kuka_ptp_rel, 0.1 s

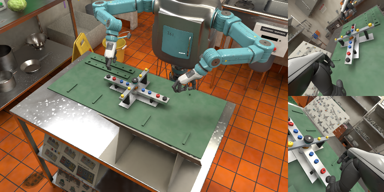R joints 89 53 -77 112 62 -72 46, 536 -209 139, 0 0 -100, 97 24 0, 29, tips 16 17 107, 16 77 108, 6 44 74. L joints 94 57 -83 103 89 -58 1, 528 215 141, 0 0 -100, -71 71 0, 28, tips 16 -17 107, 16 -77 107, 6 -43 74. Torso joints 309. Base. Camera 1410 473 978, -63 -34 -70, -49 87 1

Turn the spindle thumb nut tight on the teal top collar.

R: PTP_REL {A1 -0.55, A2 2.85, A3 1.04, A4 -2.32, A5 6.62, A6 2.76, A7 -12.04}
R: GRIP(28.8)
L: GRIP(27.8)
